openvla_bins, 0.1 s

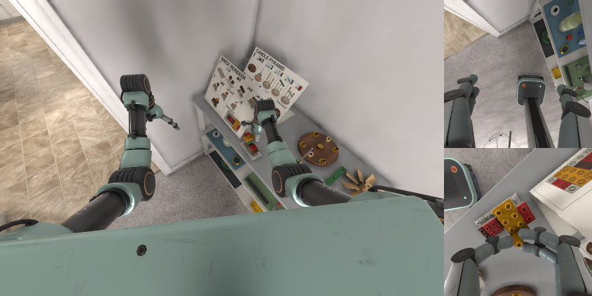R 177 -67 870, 2 41 91, 1 -91 41, 6, tips 0 -14 129, 12 8 130, -12 9 130. L -280 -87 723, 0 50 87, 99 -9 5, 126, tips 0 75 145, 12 -74 147, -12 -74 147. Base. Camera 817, 0 -49 -87

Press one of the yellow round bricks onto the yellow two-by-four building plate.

128 128 128 128 128 128 0 128 126 128 128 130 129 128 130 130 128 128 128 128 128 128 255 128 128 128 128 128 128 128 128 128 128 128 128
